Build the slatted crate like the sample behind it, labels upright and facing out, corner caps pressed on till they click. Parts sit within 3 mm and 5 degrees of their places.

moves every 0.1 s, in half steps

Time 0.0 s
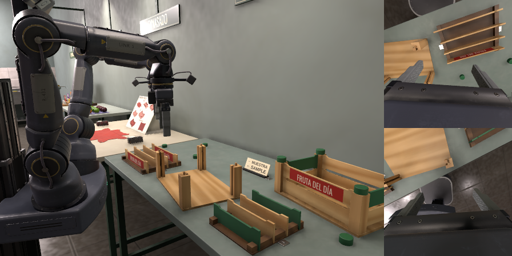C511 R478543453500600500521500402110e413475411 L458547551500600500479500598110e382474561

R498498499 L498498499
R498494499 L498494499
R498484499e500484500 L498484499e500484500
R498468499e500468500 L498468499e500468500
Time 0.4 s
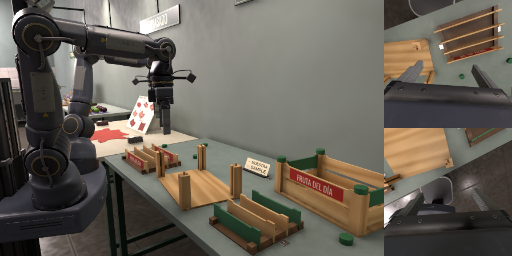C511 R478541453500600500521500402110e413474411 L458545551500600500479500598110e382473561

R498454499e500456500 L498454499e500456500
R498446499e500456500 L498446499e500456500
R498446501e500456500 L498444499e500456500
R498450501e500456500 L498450499e500456500
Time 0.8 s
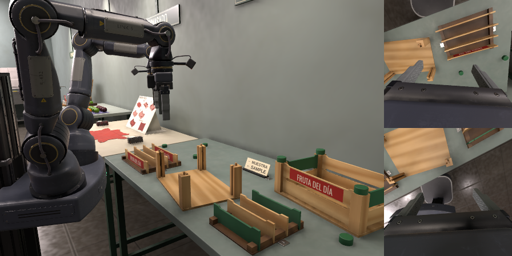C511 R478530453500600500521500402110e413465411 L458534551500600500479500598110e381464561

R498456499e500456500 L498458499e500456500
R498456499e500456500 L498456499e500456500
R498458499e500458500 L498458499e500456500
R498458499e500458500 L498458499e500458500
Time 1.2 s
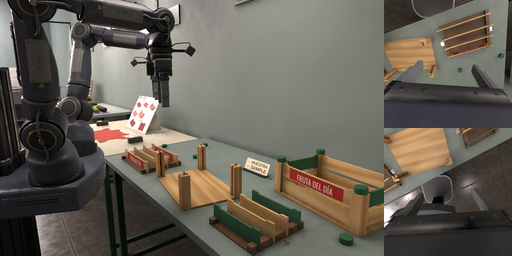C511 R478522453500600500521500402110e413456411 L458526551500600500479500598110e381455561

R498460499e500458500 L496460499e500458500
R498458499e500456500 L498458499e500456500
R498464499e502456501 L498464501e502456501
R498478499e502468499 L498478501e502468501
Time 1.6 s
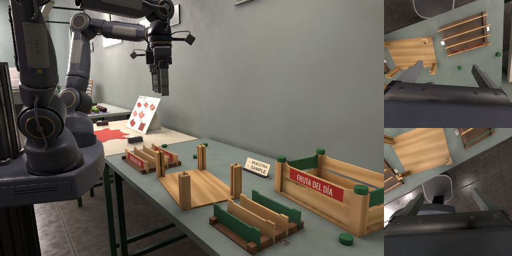C511 R478514453500600500521500402110e413447411 L458517551500600500479500598110e382446561

L498492499
hold
hold
hold
R496498499
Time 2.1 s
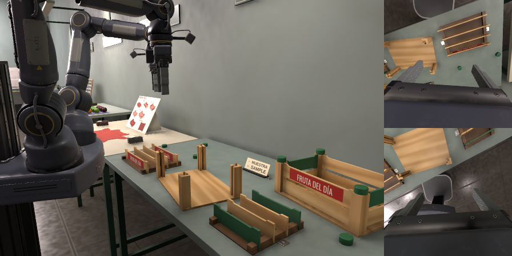C511 R478513453500600500521500402110e413445411 L458517551500600500479500598110e382444561

B501497504
B505489516
B510477534
B515465551
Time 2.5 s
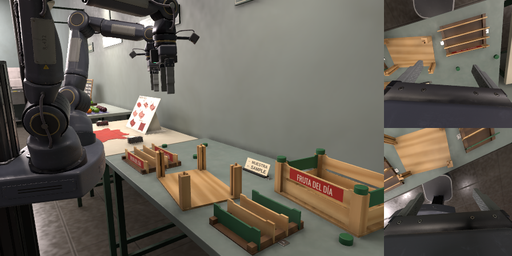C511 R483513456500600500527500404110e419445409 L457517552500600500472500596110e381444558

B519457562
B522453568
B522453568
B521456565
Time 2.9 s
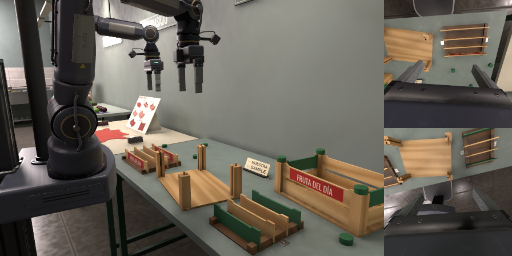C511 R500513460500600500545500411110e444445404 L456517550500600500455500589110e380444543

B517463555
B513472542
B507484523
hold
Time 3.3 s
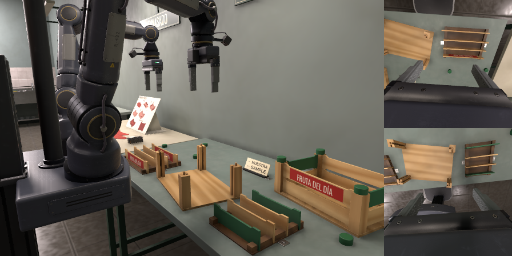C511 R508514465500600500554500416110e461445403 L456517549500600500446500584110e380444533

hold
hold
hold
hold
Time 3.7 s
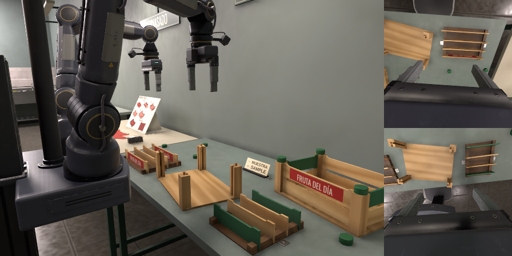C511 R508513465500600500554500416110e461445403 L455517550500600500446500584110e380444533

hold
hold
hold
R501508496500504500460 L496498502500504500460
R504520491500510500460 L494500508500512500460
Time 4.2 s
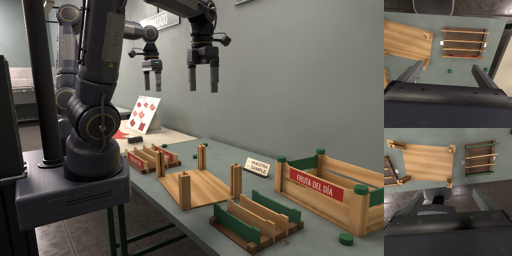C511 R508515465500600500552500415110e462445403 L455517550500600500448500585110e380444533

R512548477500524500460 L489506524500528500460
R522572464500538500500 L484514538500546500500
R531590453500552500460 L478538549500560500460
R535600446500560500460 L474564558500570500460
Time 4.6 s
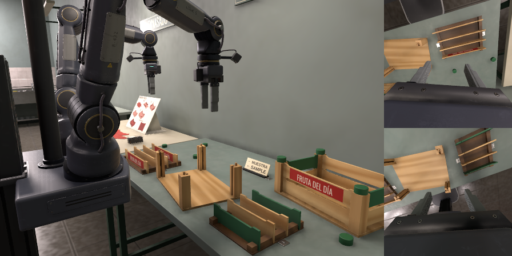C511 R514530457499600500525500403070e463446403 L452523558500600500479500598070e380445534

R536604442501564498460 L473586562500574500460
R537606440501564498460 L473598562501576498460
R536604442500564500466 L474604561501576498465
R536606442500564500500 L473606562501578498500
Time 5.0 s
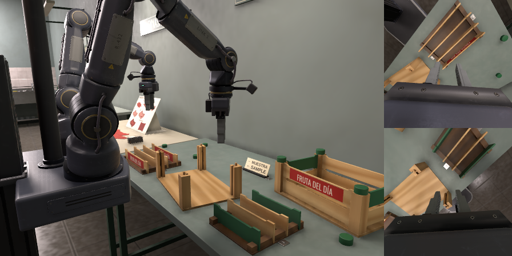C511 R522552446499600500480500402028e470448406 L447543571500600500532500595028e384447539

R538602443500562497500 L474602561500576500500
R537606440498564499500 L473602560500576500500
R537604445500562500500 L477590553501568498500
R537602445501562498500 L481576546501556498500
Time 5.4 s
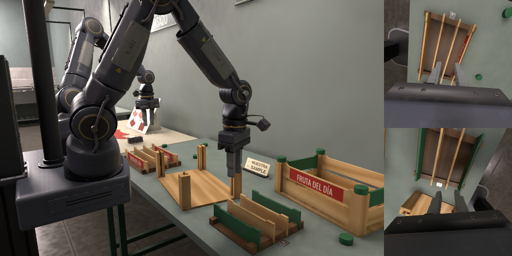C511 R530574434499600500439500421028e484454410 L442564583500600499574501567028e391453550

R533590447500556497500 L486550529503538500500
R527576455498548499500 L491526516503522500500
R517552470500532500500 L496508505
R509528484501518498500
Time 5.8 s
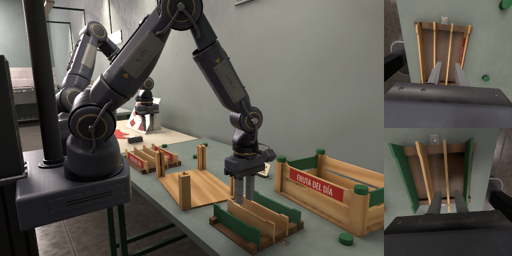C511 R535589426499600500418500443028e495463413 L441569586500600500583500556028e393456554

R502508494
R500500497
hold
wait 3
R497498500 L496498499
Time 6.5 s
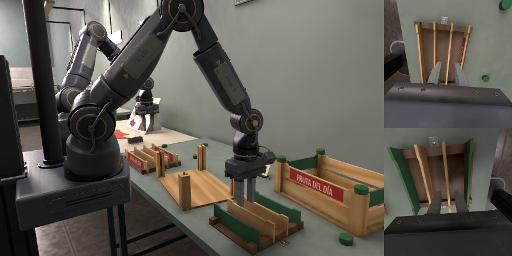C511 R535589426500600500417500444028e496464413 L441569586500600500583500556028e393456554

hold
hold
R498498499
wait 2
R498506499
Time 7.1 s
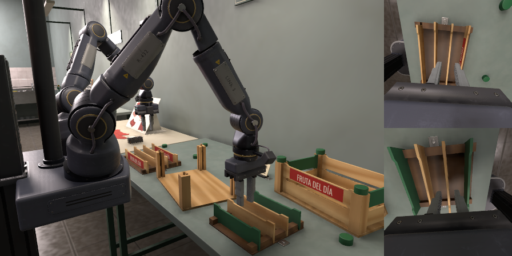C511 R535589426500600500417500444028e496464413 L440569586500600500583500556028e393456554

R498518499
R498540499
R497552500499500502500
R498546499
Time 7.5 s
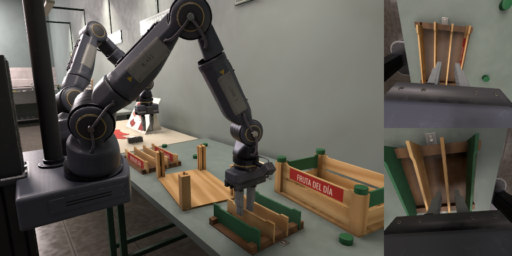C511 R535598426499600500417499444028e500468415 L440569586500600500583500556028e393456554

R498530499500500500472
R498512499 L498498499
hold
hold
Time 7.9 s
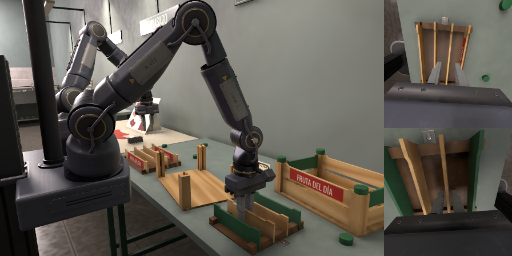C511 R535600426500600500417500444018e503471416 L440569586500600500583500556028e393456554

hold
hold
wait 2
R498492499 L497508500
R498482499 L498520503
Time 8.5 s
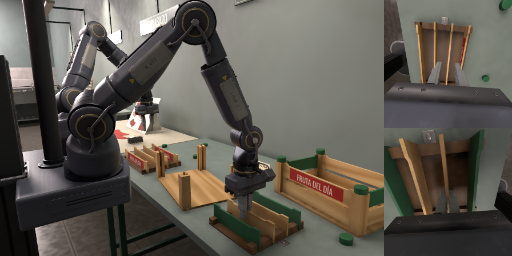C511 R535600426500600500417500444005e502471416 L440569586500600500583500556028e393456554

R497458500 L497546508
R496434502500498500500e462458484 L496566512
R490410513500488500500e444446481 L495578514
R482396524500474500500 L495574514
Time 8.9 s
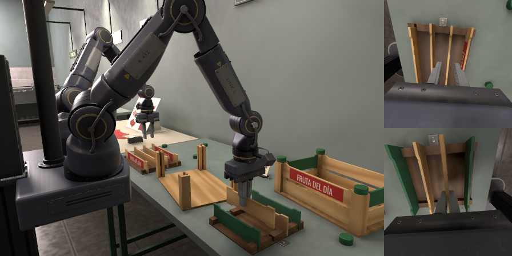C511 R534588427500600500419500441005e495463413 L440581589500600500583500556028e398462560

R469394542500454500500 L496554509
R461402556500438500500 L495528506500500500500
R455426563500430500500 L498508503
R453450565500426500500
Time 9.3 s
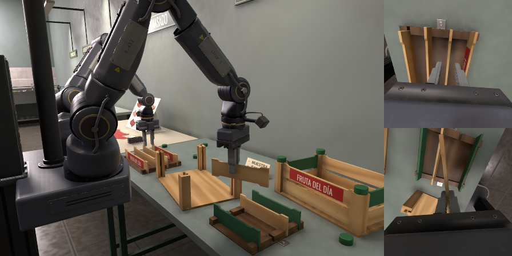C511 R527568437501600500448500414005e481453410 L439589590500600500583500556028e401467564

R453476565499428502500
R452490567500426500500
R452498567502426501500
R453500562502430501500
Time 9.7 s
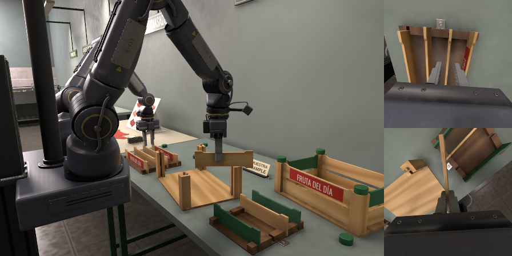C511 R518565451500600500498500400005e479451411 L439589590500600500583500556028e402467564

R458502559500436500500
R463506550500444500500
R476512532502464501500
R488516516502482501500
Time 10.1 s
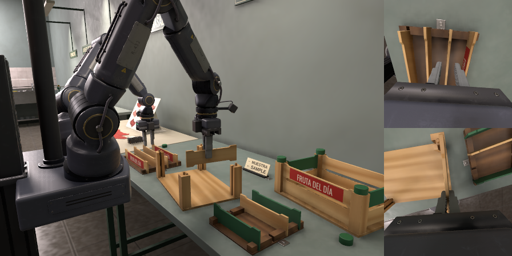C511 R511566461500600500535500406005e481452415 L439589590500600500583500556028e402467564

R494512505500494500500
R497506500500498500500
hold
hold
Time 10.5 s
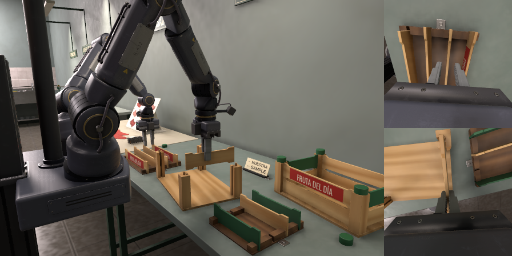C511 R510569462500600500539500408005e482453416 L439589590500600500583500556028e401467564

hold
hold
hold
R500498497
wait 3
R500502497
R500506497
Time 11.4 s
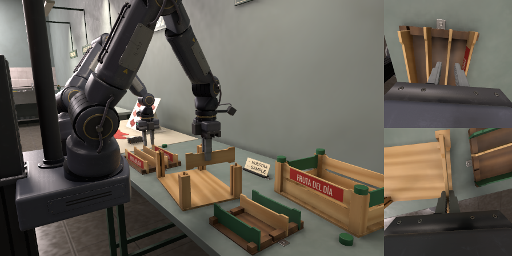C511 R510569462500600500539500408005e482453416 L439589590500600500583500556028e401467564

R498510499
R498512499
R498512499
R498512499
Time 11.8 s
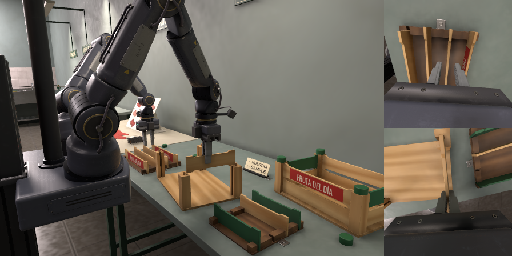C511 R510572462499600500539500408005e484454417 L439589590500600500583500556028e401467564

R498510499
R498510496
R500510497
R498508499
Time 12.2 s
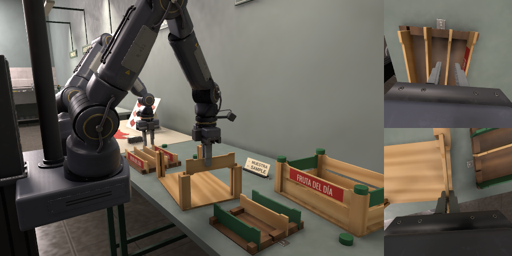C511 R510574462500600500539500408005e485455418 L439589590500600500583500556028e401467564

hold
hold
hold
R500502497 L498508499
R500508497 L498520499
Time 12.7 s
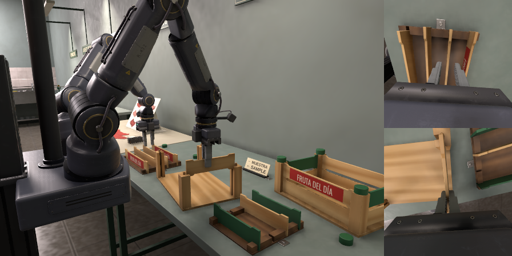C511 R510575462500600500539500408005e485455419 L439590590500600500583500556028e402467564

R498524499 L498540499
R498540499e527520518 L498550499
R498554499e535528526 L500546497
R498560499e536532532 L500528497
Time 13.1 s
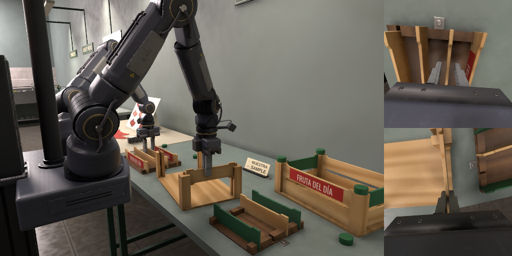C511 R510584462499600500539500408005e490459423 L440600590500600500583500556028e406473568

R498562499e537534538 L498512499
R500562497e536536539
R500556497e531534538
R498548499e523530532
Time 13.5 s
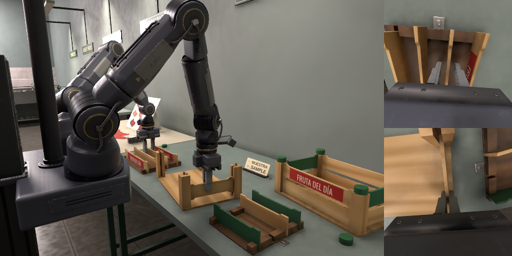C511 R510596462499600500539500408005e497466430 L439601590500600500583500556028e406474569

R498532499e516522522
R498516499501500498519e509512512 L498498499500500500472
Re504504505
R498500499
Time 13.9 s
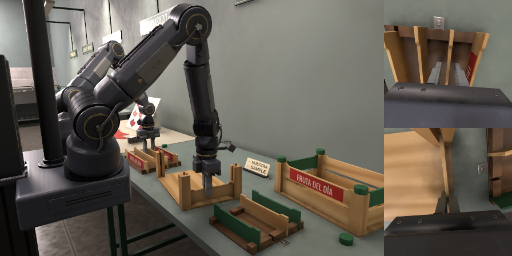C511 R510599462500600500539500408012e499468433 L439601590500600500583500556026e406474569

hold
hold
L500498497
hold
hold
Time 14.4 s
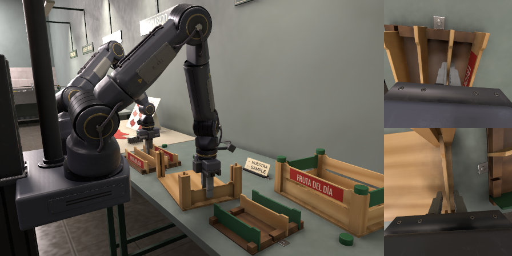C511 R510600462500600500539500408024e499468434 L439601590500600500583500556005e407474569

hold
R500492497 L498492499
R500482497 L498482499
R498458499 L498458499
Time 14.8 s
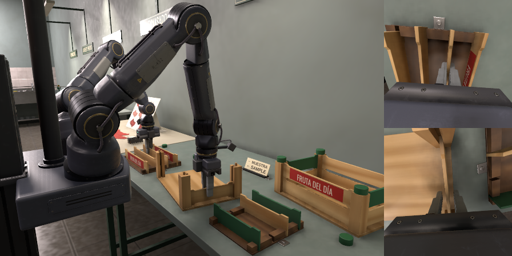C511 R510598462500600500539500408024e499467432 L439599590500600500583500556005e406473568

R498434499 L498432499
R498414499 L500410497
R498408496 L502398491
R499422494499504502500 L508394476500502500500
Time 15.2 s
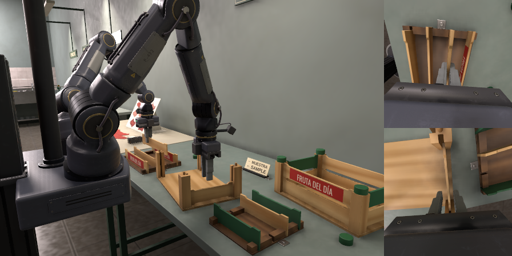C511 R510582462500600500539500408024e490458423 L439583590500600500583500556005e399463561

R502440487499510502500 L514396455500504500500
R509468472500524500500 L524414425498506499500
R515486454500540500500 L535432401498506499500
R519498439500556500500 L539460384500506500500
